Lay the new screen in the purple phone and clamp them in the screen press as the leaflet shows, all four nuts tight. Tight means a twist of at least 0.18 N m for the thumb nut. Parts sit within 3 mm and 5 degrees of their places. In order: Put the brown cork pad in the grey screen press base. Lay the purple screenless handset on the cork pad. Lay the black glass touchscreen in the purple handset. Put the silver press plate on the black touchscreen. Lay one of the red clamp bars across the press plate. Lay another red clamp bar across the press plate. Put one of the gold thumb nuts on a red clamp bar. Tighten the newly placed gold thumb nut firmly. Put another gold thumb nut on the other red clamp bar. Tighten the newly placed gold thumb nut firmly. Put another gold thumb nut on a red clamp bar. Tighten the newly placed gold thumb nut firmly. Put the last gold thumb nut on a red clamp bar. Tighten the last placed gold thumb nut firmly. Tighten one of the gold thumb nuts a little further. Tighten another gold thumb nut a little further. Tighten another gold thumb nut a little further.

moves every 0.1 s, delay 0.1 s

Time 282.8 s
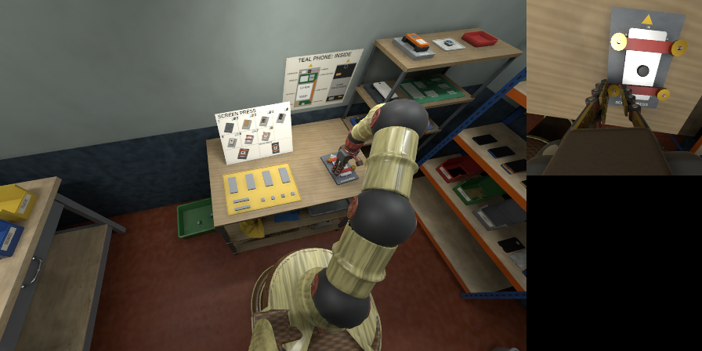C557 R606721403500600499594500535024e581575336

R499498497500559500500
R499498497500559500500
R499498497500559500500
R498498497500559500500
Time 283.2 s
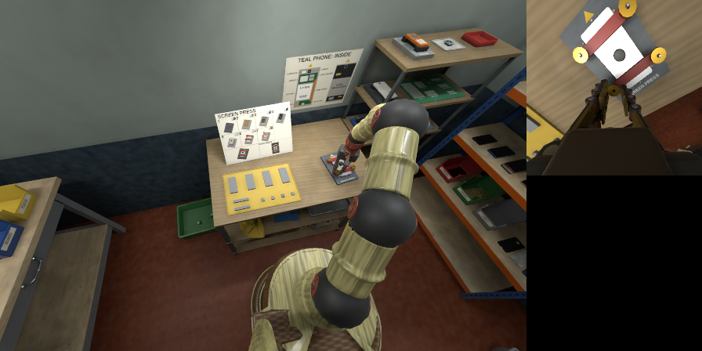C557 R606721403500600499590500457025e581575336

R498499498500559500500
R499499499500559500500
R500499499500556501500
R500499498500538500500
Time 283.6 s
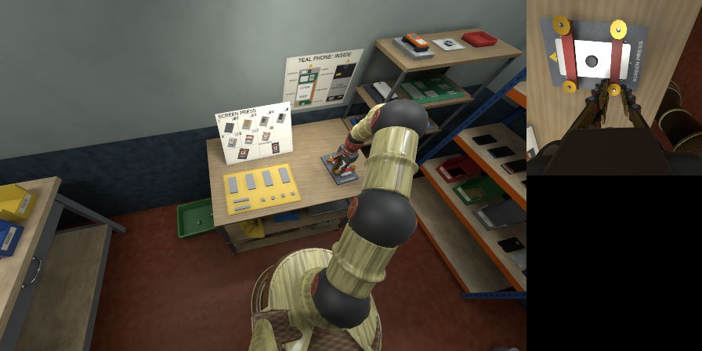C557 R606721403500600499533499406024e581575336

hold
R499499497500505500500
R499498498500501500500
hold
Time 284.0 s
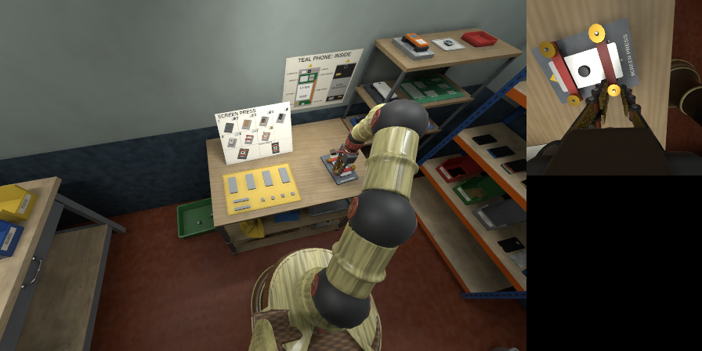C557 R606721403500600499510499400024e581575336

hold
R499498498500521500500
R498499498500543500500
R498499498500557500500
R498499499500554500500
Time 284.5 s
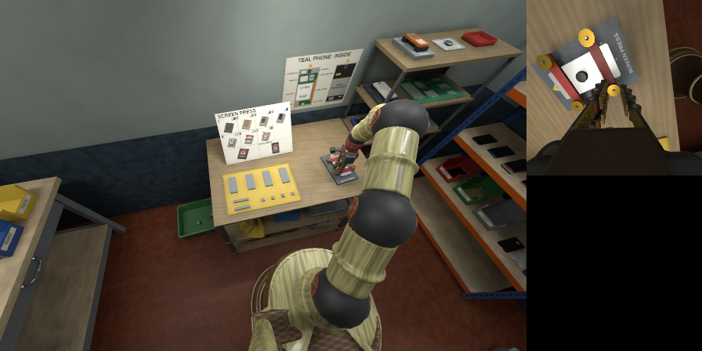C557 R606721403500600499483499401025e581575336

R499498498500536500500
R499498497500516500500
Re501503507
hold
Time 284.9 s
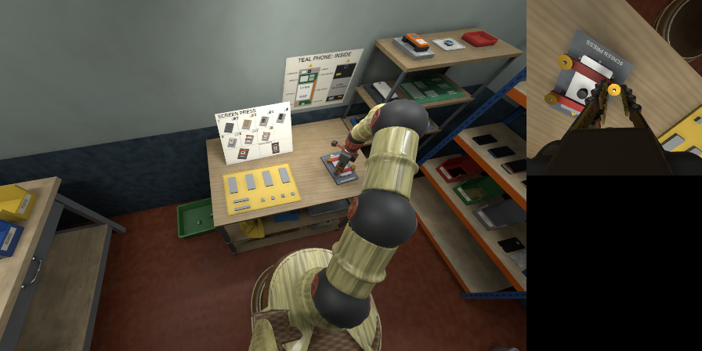C557 R605721403500600499438499421025e581575335

hold
hold
R499498498499500500526
hold
hold
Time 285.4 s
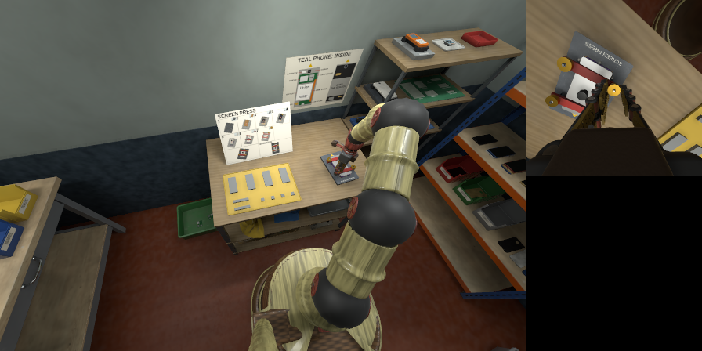C557 R606721403500600499436499423024e581575336

hold
hold
hold
hold
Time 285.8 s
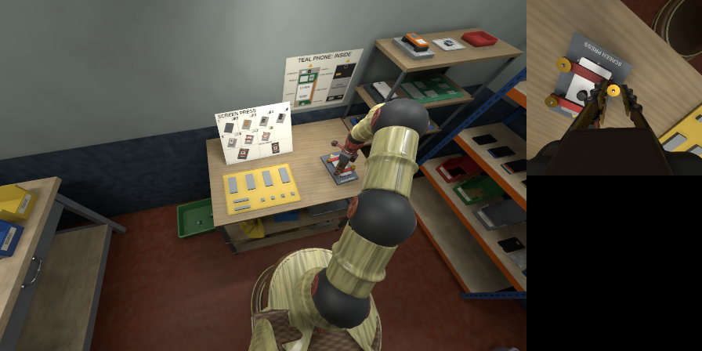C557 R606721402500600499436499423031e581575336

hold
hold
hold
R499493499
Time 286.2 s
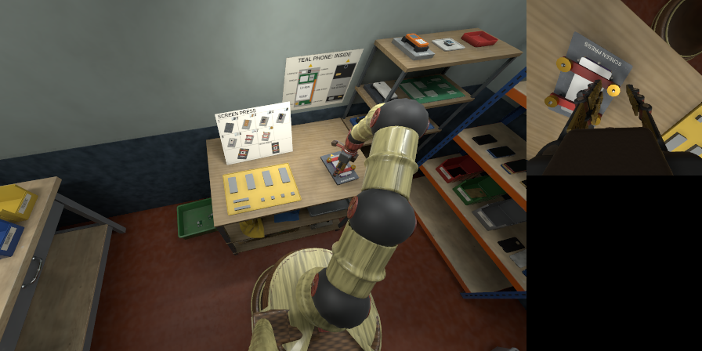C557 R606721403500600498436499423050e581575336

R499483499
R498469496
R496457491
R492453482
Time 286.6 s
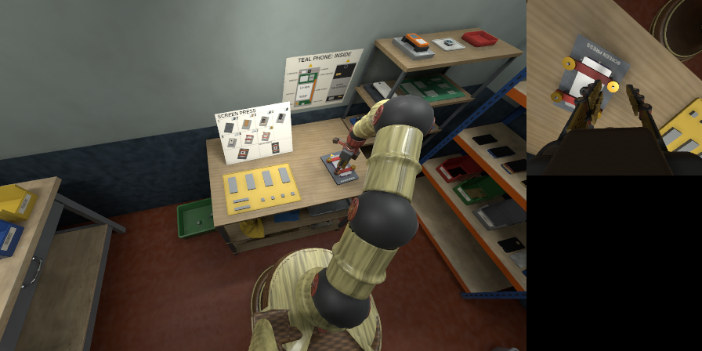C557 R605714402500600499437499423050e580571334

R488458471
R484465461
R483469457
R485473461
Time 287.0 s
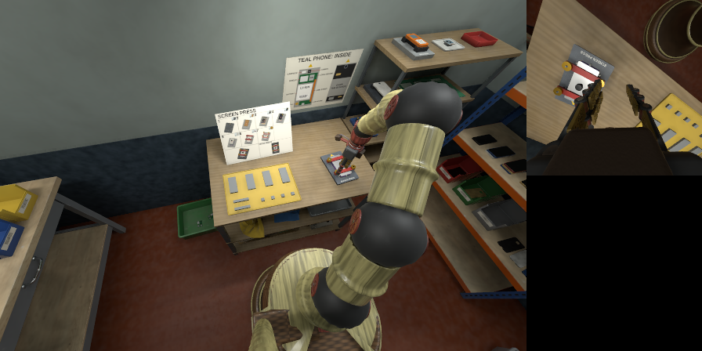C557 R601698390500600499437500423050e575557323

R488479470
R492487481
R496494491
hold
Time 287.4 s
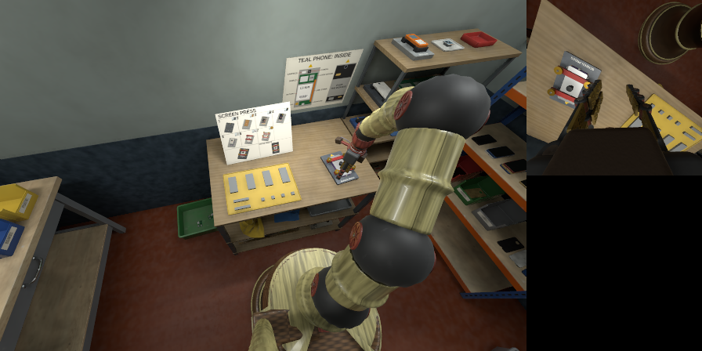C557 R597691380500600499437500423050e572547313

hold
hold
hold
hold
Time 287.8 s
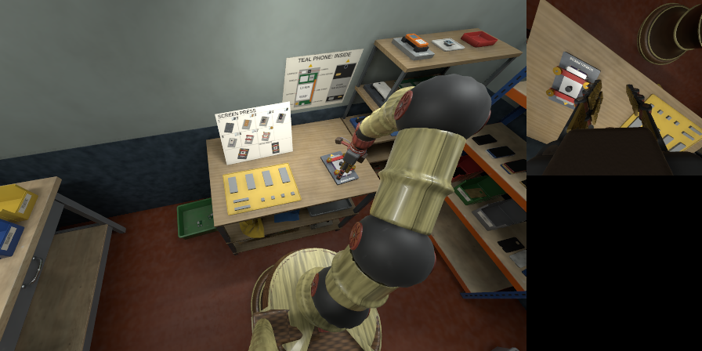C557 R597691380500600499437499423050e571547312

hold
hold
hold
hold
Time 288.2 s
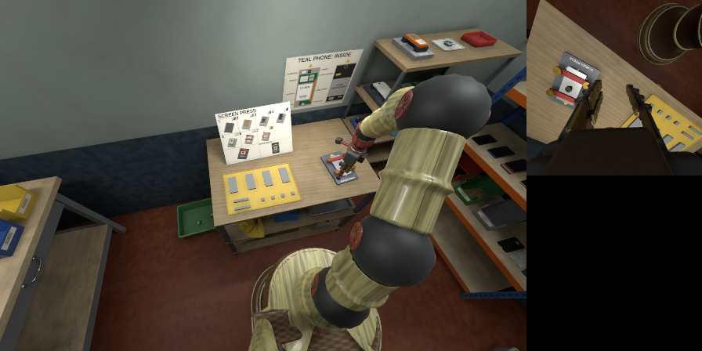C557 R597691380500600499437499423050e571547312

hold
hold
hold
hold
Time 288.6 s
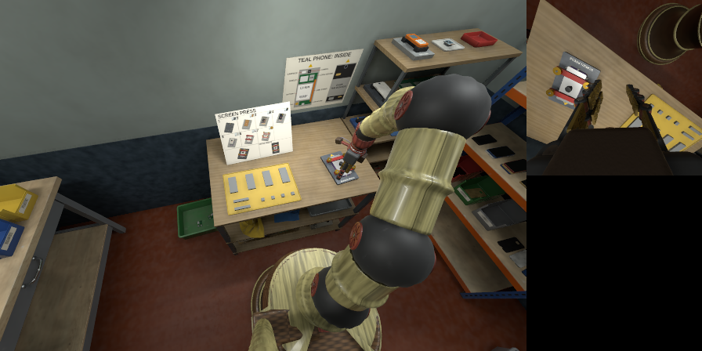C557 R597691380500600499437499423050e571547312

done
